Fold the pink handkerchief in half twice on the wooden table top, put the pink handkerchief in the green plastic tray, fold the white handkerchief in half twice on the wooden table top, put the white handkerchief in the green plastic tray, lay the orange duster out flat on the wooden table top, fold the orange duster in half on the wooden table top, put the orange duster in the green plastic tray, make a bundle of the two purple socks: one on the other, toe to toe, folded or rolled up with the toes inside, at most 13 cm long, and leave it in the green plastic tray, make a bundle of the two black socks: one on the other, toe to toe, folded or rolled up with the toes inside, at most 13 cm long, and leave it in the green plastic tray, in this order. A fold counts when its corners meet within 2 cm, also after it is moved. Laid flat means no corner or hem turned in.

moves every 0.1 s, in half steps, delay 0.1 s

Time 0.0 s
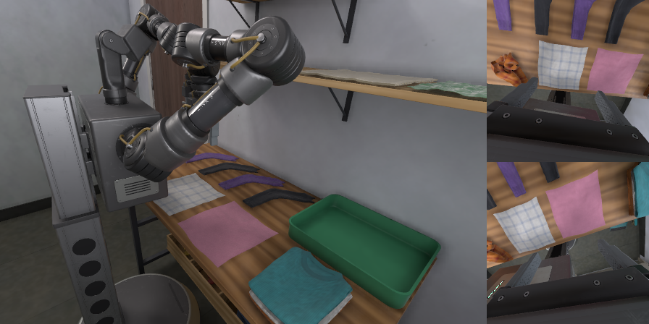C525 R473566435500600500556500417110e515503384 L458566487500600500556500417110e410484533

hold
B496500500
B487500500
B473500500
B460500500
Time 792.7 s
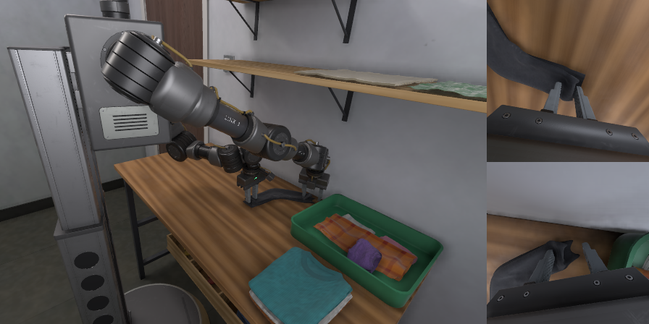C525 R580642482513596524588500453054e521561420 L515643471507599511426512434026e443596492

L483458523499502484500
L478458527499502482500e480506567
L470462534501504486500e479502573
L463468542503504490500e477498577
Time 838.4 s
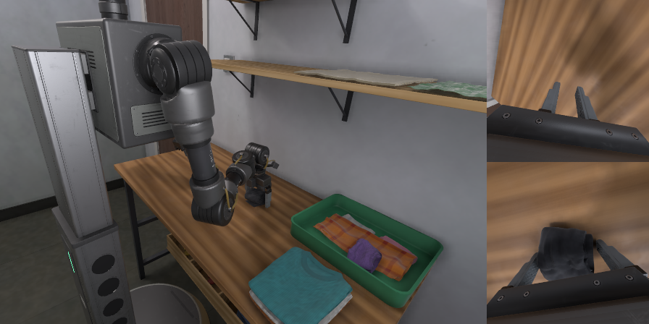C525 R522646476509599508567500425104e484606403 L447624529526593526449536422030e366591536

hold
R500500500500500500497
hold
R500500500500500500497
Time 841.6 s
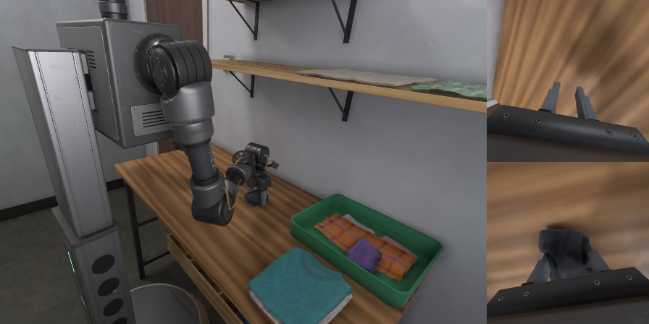C525 R522646476509599508567500425056e484606403 L447624529526593526449536422030e366591536

R500500500500500500497
hold
R500500500500500500497
hold
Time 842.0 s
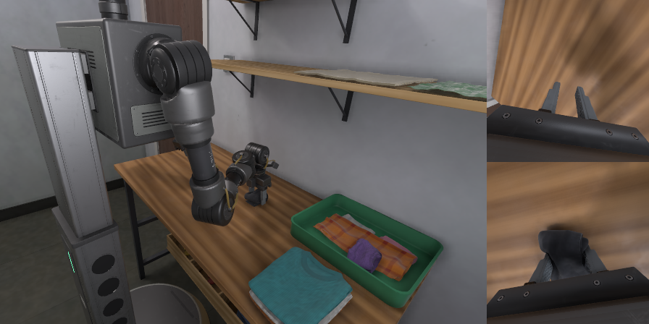C525 R522646476509599508567500425050e484606403 L447624529526593526449536422030e366591536

R500500500500500500497
hold
R500500500500500500497
hold
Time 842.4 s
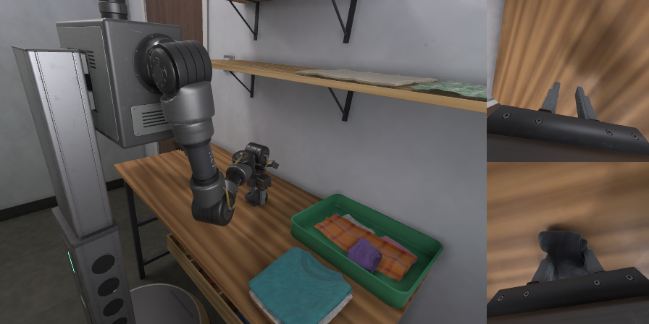C525 R522646476509599508567500425045e484606403 L447624529526593526449536422030e366591536

R500500500500500500497
hold
R500500500500500500497
hold
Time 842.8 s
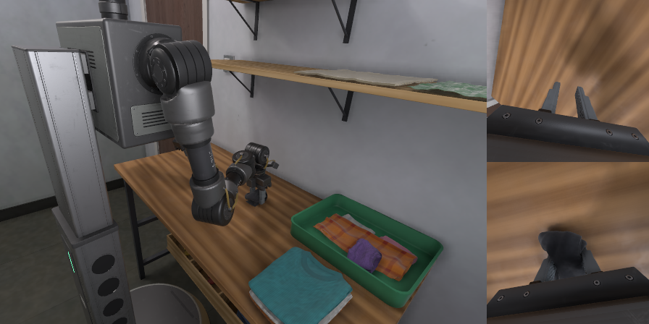C525 R522646476509599508566500425039e484606403 L447624529526593526449536422030e366591536

R500500500500500500497
hold
R500500498500500500497
hold
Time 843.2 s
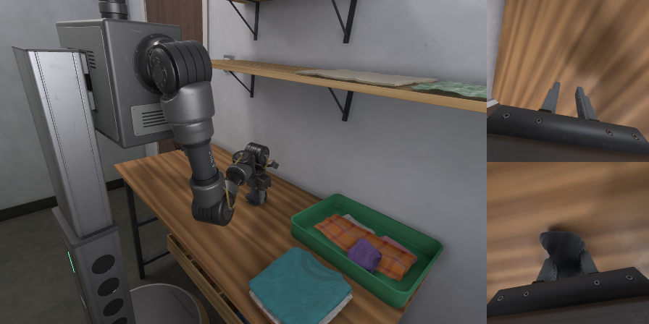C525 R522646476509599508566500425033e484606403 L447624529526593526449536422030e366591536

R500500500500500500497
hold
R500498500500500500497
hold
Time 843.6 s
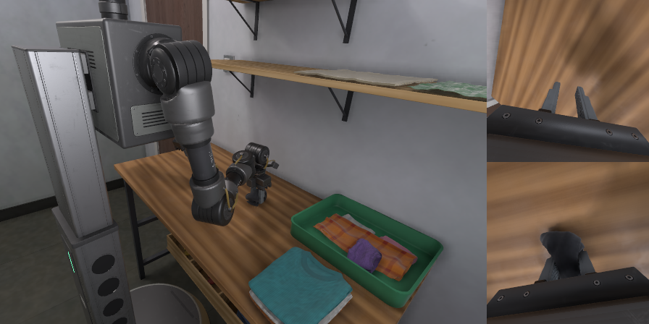C525 R522646476509599508567500425028e484606403 L447624529526593526449536422030e366591536

R500500500500500500497
hold
hold
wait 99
R504486500504500496500
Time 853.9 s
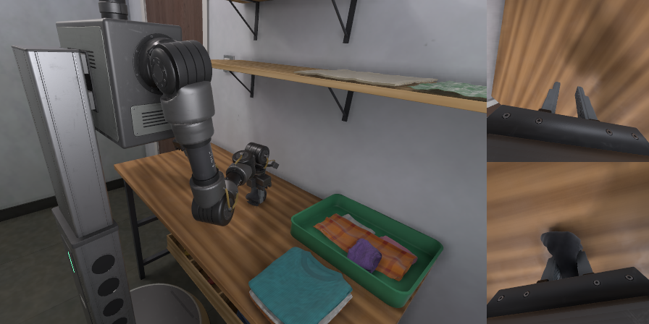C525 R522646476509599508566500425026e484606403 L447624529526593526449536422030e366591536

R506472502508500493500
R510460505511500489500
R512454507513500485500
R517446509513500483500
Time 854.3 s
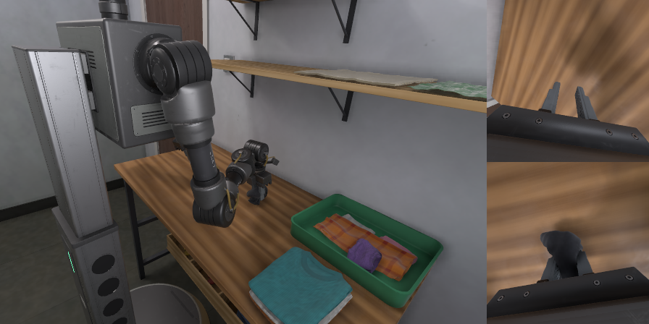C525 R523640477515598513566500425026e487606400 L447624529526593526449536422030e366591536

R523442510513500483500
R532438506509500485500
R538438502507500486500
R546440499505500486500
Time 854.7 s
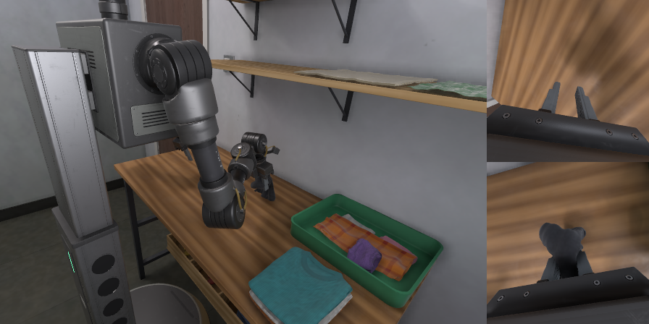C525 R527630478525595520566499425026e493604397 L447624529526593526449536422030e366591536

R548448495505500486500
R549456491505500488500
R545464491505500490500
R539470492503500492500
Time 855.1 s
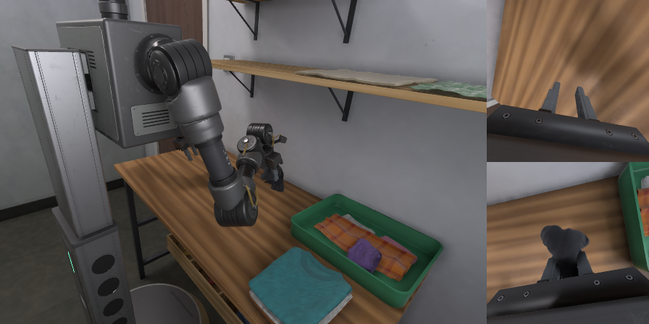C525 R537619477534591524566495425026e501602396 L447624529526593526449536422030e366591536

R532476494503500492500
R520488495
hold
hold
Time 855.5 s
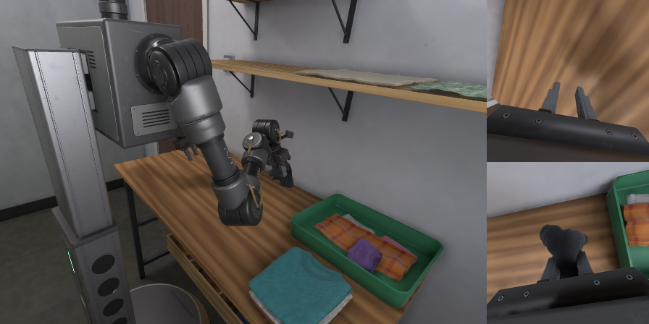C525 R544614476538589526566493425026e503601396 L447624529526593526449536422030e366591536

hold
hold
hold
hold
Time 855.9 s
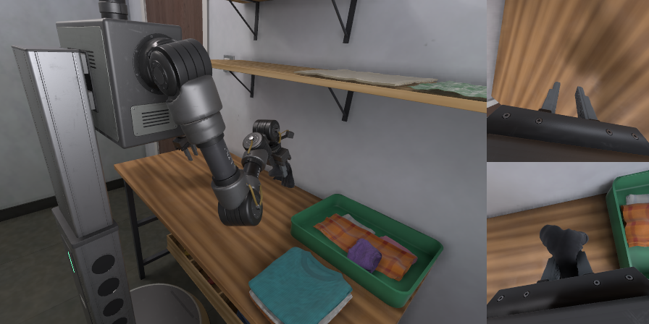C525 R544614476538589525566493425026e503601396 L447624529526593526449536422030e366591536

hold
R500498500
hold
hold
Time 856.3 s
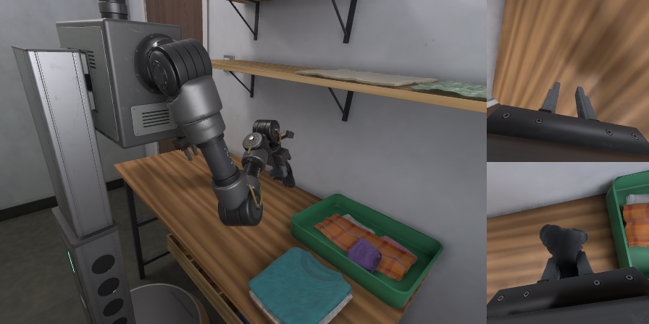C525 R544614476538589525566493425026e503601396 L447624529526593526449536422030e366591536

hold
hold
hold
hold
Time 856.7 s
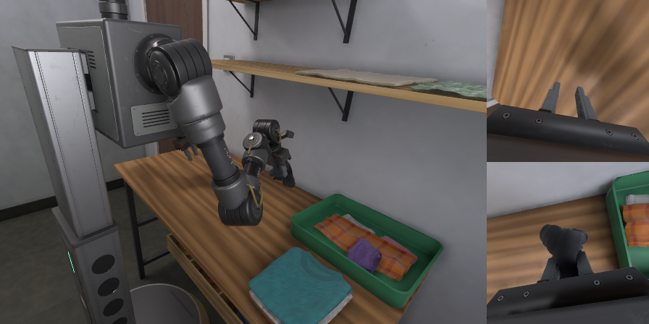C525 R544614476538589525566493425026e503601396 L447624529526593526449536422030e366591536

hold
hold
hold
hold
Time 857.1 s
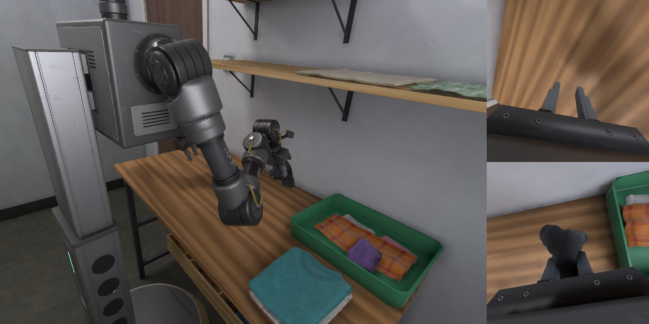C525 R544614476538589525566493425026e503601396 L447624529526593526449536422030e366591536

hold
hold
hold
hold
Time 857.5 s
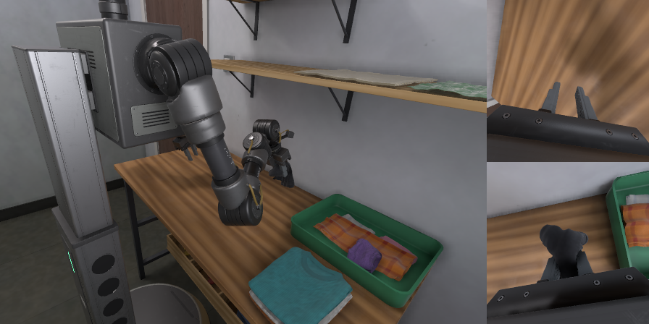C525 R544614476538589525566493425026e503601396 L447624529526593526449536422030e366591536

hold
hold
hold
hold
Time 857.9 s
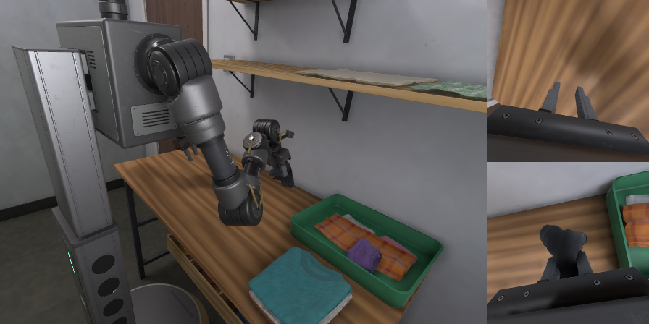C525 R544614476538589525566493425026e503601396 L447624529526593526449536422030e366591536

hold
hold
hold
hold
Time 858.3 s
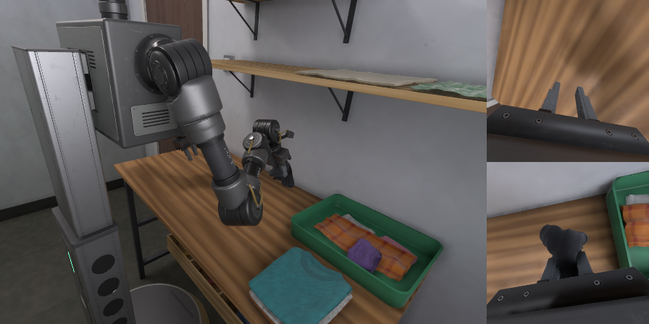C525 R544614476538589525566493425026e503601396 L447624529526593526449536422030e366591536

R512494495500500498500
R525486492500498496500
R531482488500498496500
R533482488502500496500
R537482486502500494500
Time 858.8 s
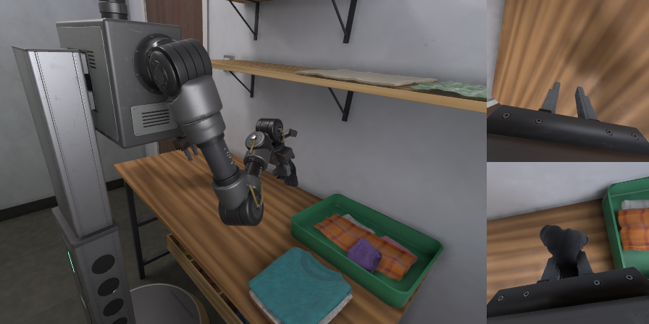C525 R547612474539588526566492426026e504601396 L447624529526593526449536422030e366591536

R539482482502500494500
R540484476501500492500
R542486469501500492500
R547490461
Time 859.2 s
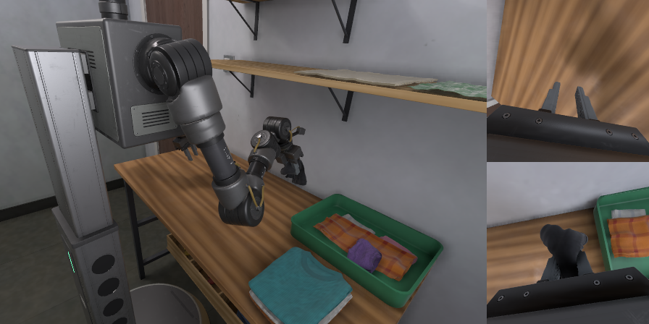C525 R555608471543586527566491425026e504601396 L447624529526593526449536422030e366591536

R547494455500500496500
R551496451498500496500
R554496445498500496500
R556498441498500496500
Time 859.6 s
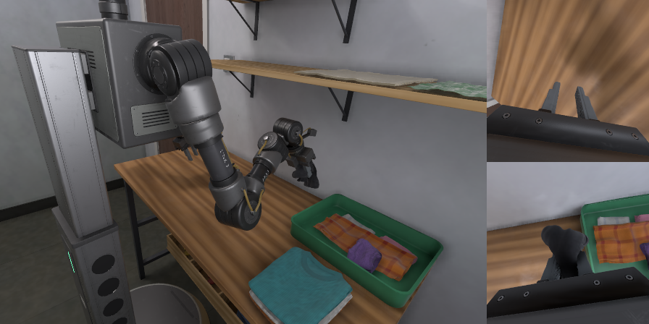C525 R565607462545585527566488426026e501602395 L447624529526593526449536422030e366591536

R554498437496500496500
R551500429494502498500
R545500421494502500500
R536502410492502499500
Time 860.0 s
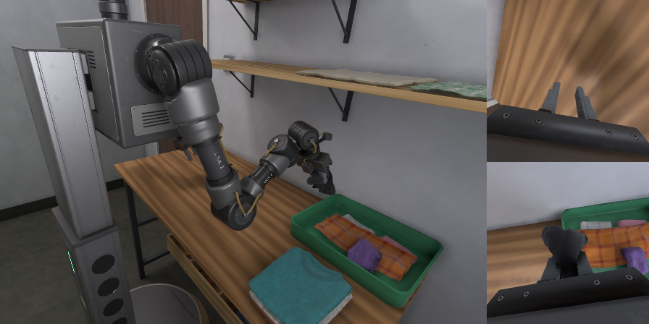C525 R576606450547584526566486426026e498603398 L447624529526593526449536422030e366591536

R524504407492502499500
R512506411492502499500
R503506418492502499500
R494506432492502501500e492504467
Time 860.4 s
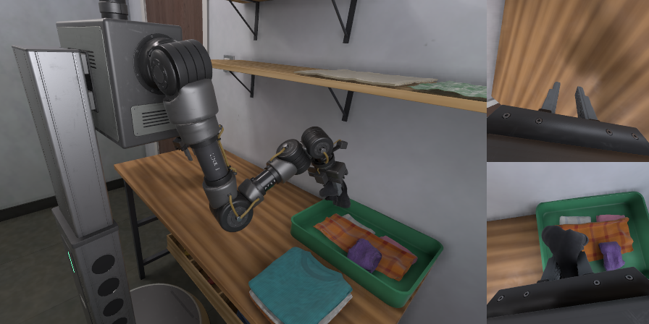C525 R581607432547586521565482426026e496603398 L447624529526593526449536422030e366591536

R488508443492502503500
R483514455492502505500
R480522461489502509500
R478528465489502509500
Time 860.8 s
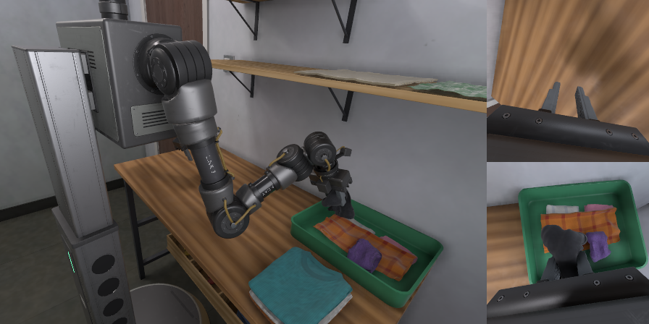C525 R579609420546587516565479427026e494604392 L447624529526593526449536422030e366591536

R478530469491502509500
R478532473493502510500
R478532475494504508500
R479530479494502508500
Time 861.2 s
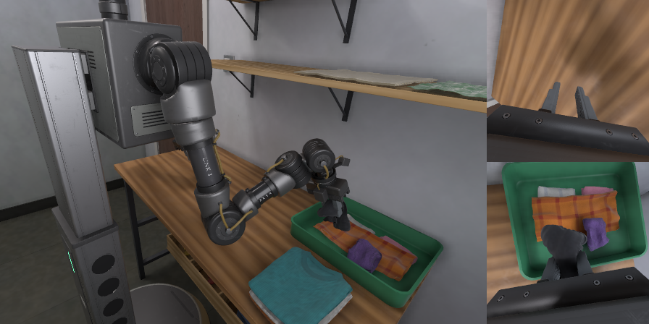C525 R575615413540591510565479427026e491605386 L447624529526593526449536422030e366591536

R481526481494502506500
R489516487
hold
hold
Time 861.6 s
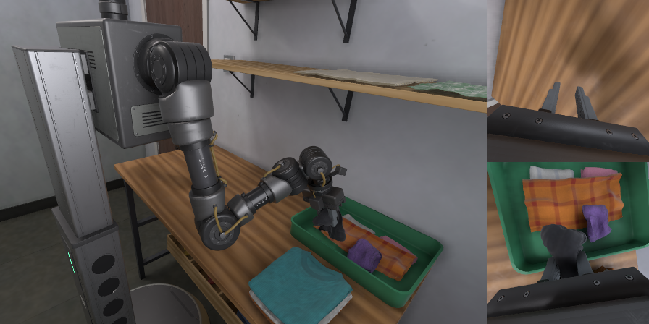C525 R571621409537593505565479427026e488605382 L447624529526593526449536422030e366591536

R500500502
hold
hold
hold
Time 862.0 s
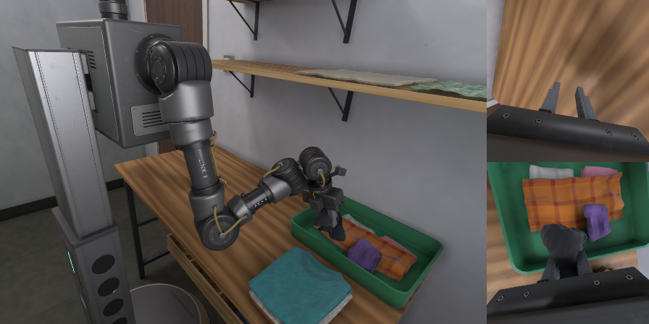C525 R571621409537593506565479427026e488605382 L447624529526593526449536422030e366591536

hold
hold
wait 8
R492504503500500502500
R485508509502500502500
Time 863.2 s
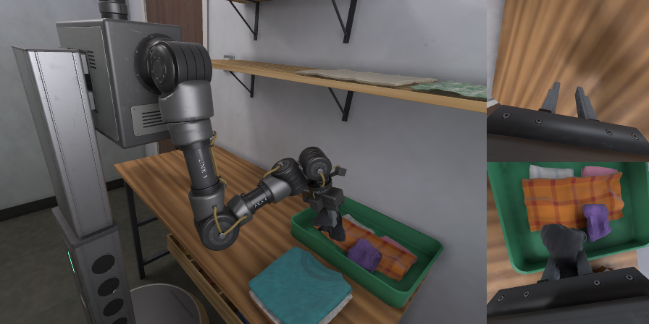C525 R571621409537593506565479427026e487605382 L447624529526593526449536422030e366591536

R481516513
R481522513502500502500
R483532511502500506500
R489538509501502512500
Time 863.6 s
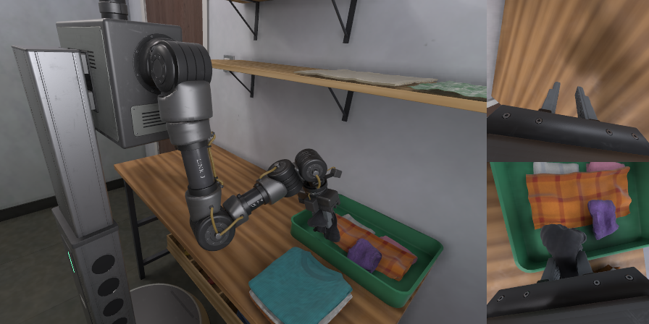C525 R568624411535593506565480427026e484606382 L447624529526593526449536422030e366591536

R499538510501502514500
R511530509499502514500
R518522507499500514500
R520514505499500510500
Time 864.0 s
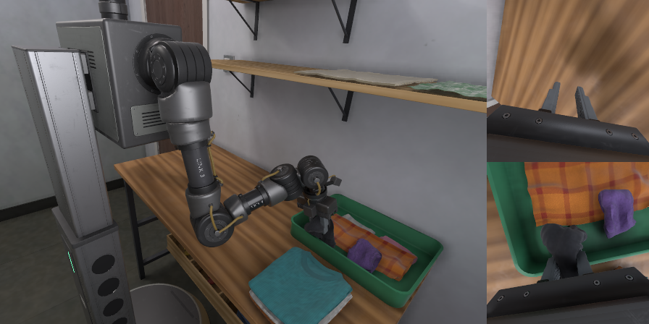C525 R568631413527596507566487426026e485606387 L447624529526593526449536422030e366591536

R512506503500500506500
hold
R500500500
R500500500
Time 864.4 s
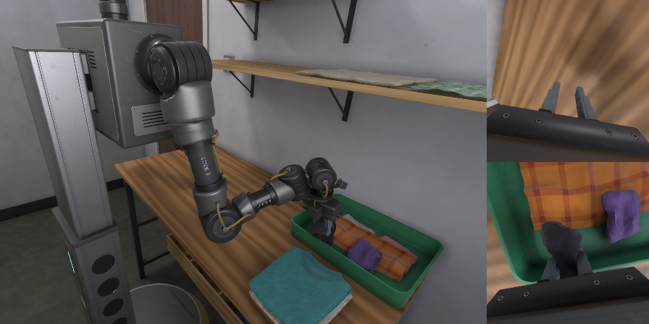C525 R570633414522597506566490426026e489605389 L447624529526593526449536422030e366591536

hold
R504502502
R508506505500502504500
R514510507500502506500
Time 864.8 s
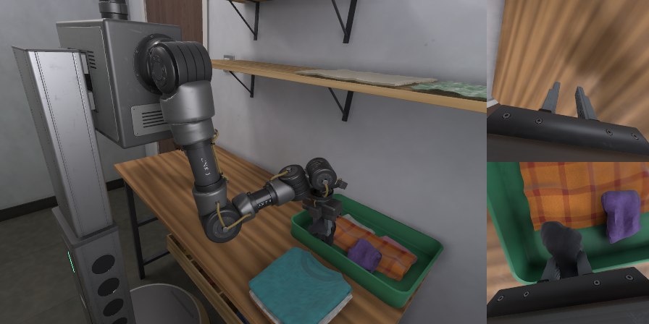C525 R571633414522597506566490426026e489605389 L447624529526593526449536422030e366591536

R520514507499500508500
R525518510499500510500
R527520510497500514500
R529520510497500514500
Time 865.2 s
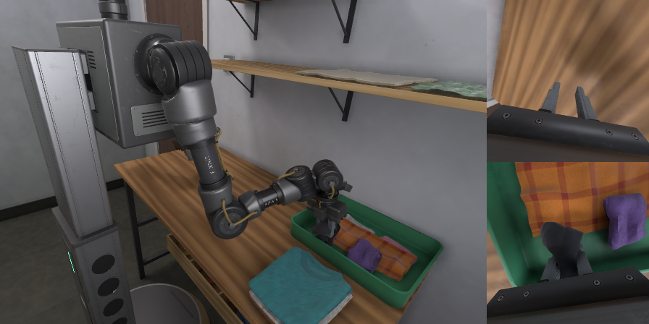C525 R574636416517598506566493425026e494604393 L447624529526593526449536422030e366591536

R525520510499500512500
R522518507501500510500
R516514505501500508500
R510510503500500506500
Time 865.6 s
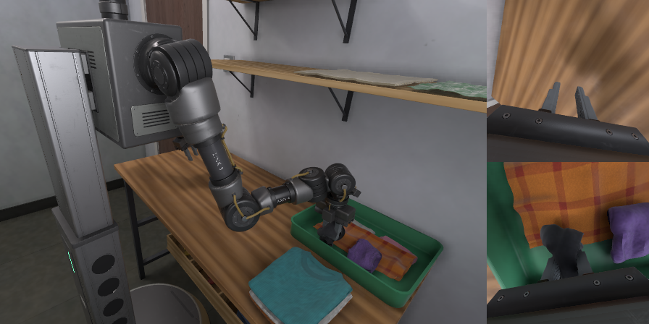C525 R579640418508600505567498425026e502601397 L447624529526593526449536422030e366591536

hold
hold
hold
R500502500500500500514
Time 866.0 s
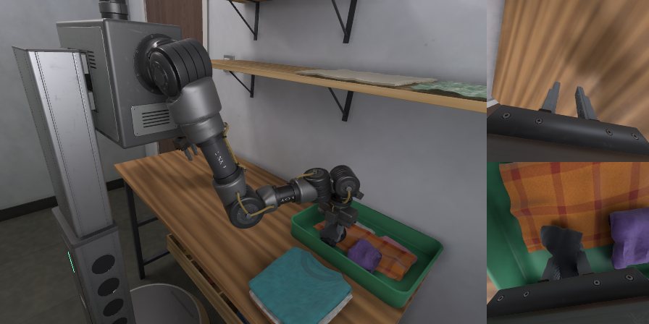C525 R581641418505600505567500425026e504600399 L447624529526593526449536422030e366591536

R500504500500500500540
R500504500
hold
hold
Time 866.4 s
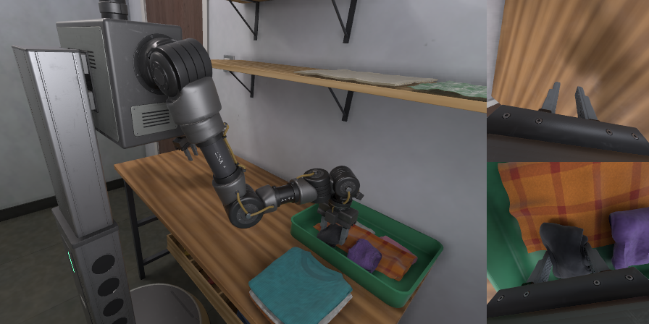C525 R581642418505600505567500425065e504600399 L447624529526593526449536422030e366591536

R500498500500502500526
hold
R500496500500500500500
R500496500
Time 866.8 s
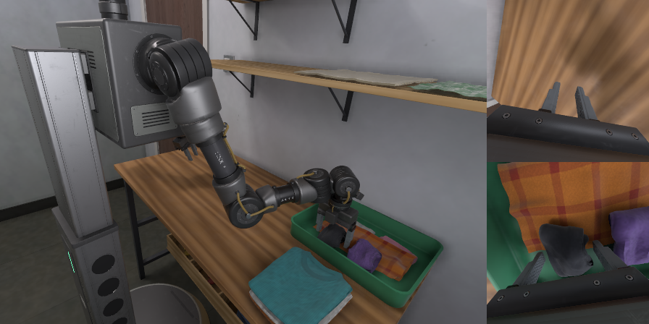C525 R581642418505600504566500425092e504600399 L447624529526593526449536422030e366591536

hold
hold
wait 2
R500490500502500498500
R500480500504500496503
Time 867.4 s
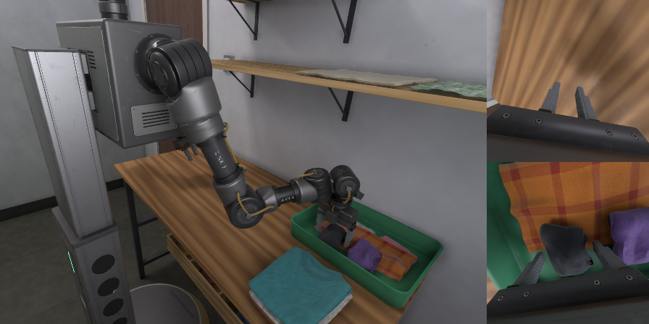C525 R581641418505600505566500425092e504600399 L447624529526593526449536422030e366591536

R498468500506500494500
R498462500507500490500
R500454500507500486500
R500450500507500482500
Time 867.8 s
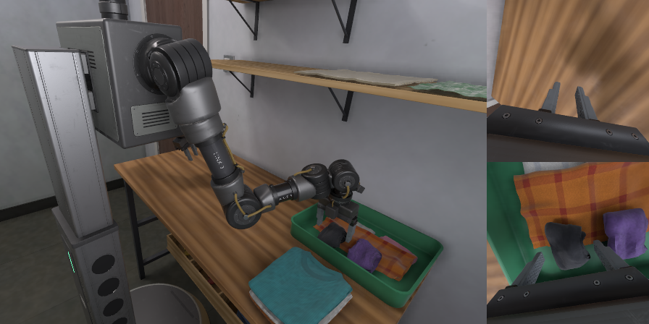C525 R581635418511599509566500425095e503601399 L447624529526593526449536422030e366591536

R502452502507500480500
R500456504507498480500
R500466504507498484500
R500474502505500488500
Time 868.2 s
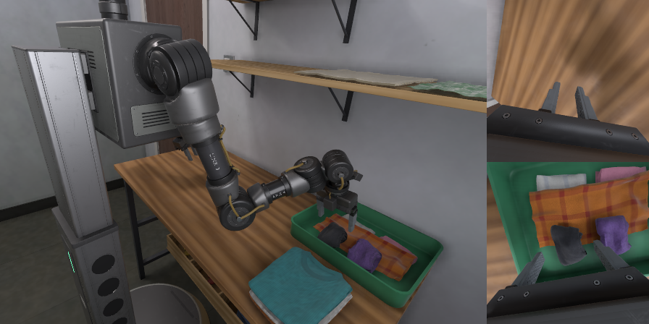C525 R581625418523596514567495426095e499602398 L447624529526593526449536422030e366591536

R502484500503500492500
hold
hold
hold
R501488512500500496503 L500500500500500500508
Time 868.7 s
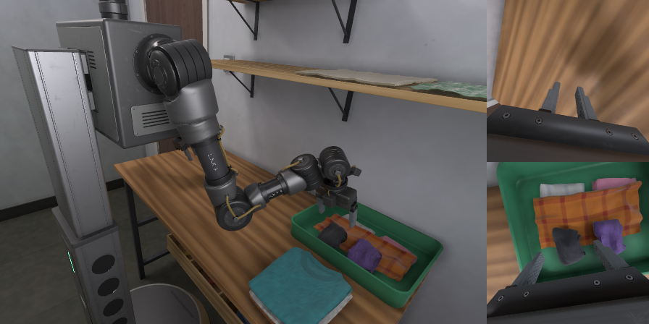C525 R581623418528595516566493425095e497603399 L447624529526593526449536422030e366591536

R503474522503500490506 L500500500500500500519
R502462530505498484500
R500460534505498484510 L500500500500500500516
R495462544505498482500
